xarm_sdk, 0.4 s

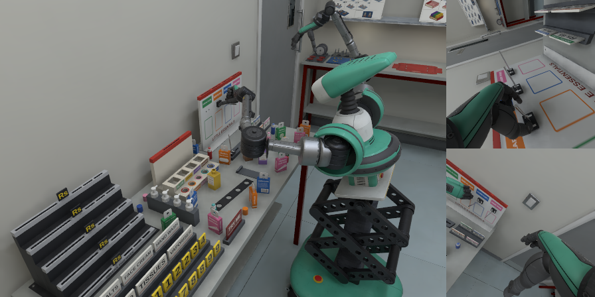R 440 -398 1239, 0 0 -100, 100 0 0, 96, tips 15 -12 123, 21 106 124, 4 106 125, -13 107 122, -28 104 102. L 706 -37 1030, 91 6 -42, -5 100 2, 30, tips 17 -15 125, 15 -76 125, 6 -44 74, -10 -40 66, -21 -39 59. Base. Camera -129 1293 1675, 47 -73 -51, -85 -52 -3
right.set_servo_cartesian([440.0, -398.5, 1238.8, 179.9, 0.0, 90.0])
right.set_gripper_position(850)
right.move_thumb(15.0, -12.0, 123.1)
right.move_index(21.1, 105.6, 124.2)
right.move_middle(4.0, 106.3, 125.3)
right.move_ring(-12.5, 106.7, 121.6)
right.move_little(-28.1, 104.4, 102.2)
left.set_servo_cartesian([706.1, -37.4, 1029.8, 177.0, 65.2, -179.7])
left.set_gripper_position(263)
left.move_thumb(17.2, -15.3, 125.3)
left.move_index(15.1, -76.3, 125.3)
left.move_middle(6.5, -43.7, 73.8)
left.move_ring(-9.7, -40.1, 65.8)
left.move_little(-21.5, -39.4, 59.2)
base.move(0.0, 0.0, 0.0)

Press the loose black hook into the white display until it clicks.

right.set_servo_cartesian([443.6, -399.1, 1236.9, 180.1, 0.0, 90.0])
left.set_servo_cartesian([697.6, -34.6, 1028.1, 176.3, 66.1, -182.9])
left.set_gripper_position(0)
left.move_thumb(17.0, -43.0, 118.4)
left.move_index(17.8, -52.0, 119.7)
left.move_middle(6.5, -43.7, 70.8)
left.move_ring(-9.7, -40.1, 62.8)
left.move_little(-21.0, -39.4, 56.1)
